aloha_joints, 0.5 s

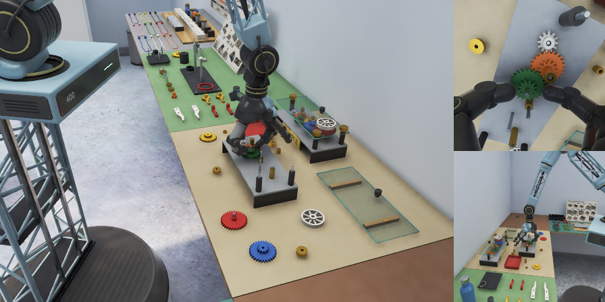R joints -10 43 6 120 -13 20 -20, 585 138 70, -3 -1 -100, 68 73 -3, 34, tips 0 -30 158, 30 118 163, 0 27 160, -30 120 161. Torso joints 559. Base. Camera 669 -787 666, -14 83 -54, 99 17 0
[-0.170, 0.755, 0.106, 2.086, -0.230, 0.343, -0.354, 0.22, 0.000, -0.030, 0.158, 0.030, 0.118, 0.163, 0.000, 0.027, 0.160, -0.030, 0.120, 0.161, 0.559, 0.000, 0.000, 0.000]

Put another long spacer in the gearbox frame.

[-0.180, 0.663, 0.152, 2.132, -0.240, 0.364, -0.384, 0.16, 0.000, -0.025, 0.158, 0.030, 0.124, 0.158, 0.000, 0.023, 0.160, -0.030, 0.124, 0.157, 0.559, 0.000, 0.000, 0.000]
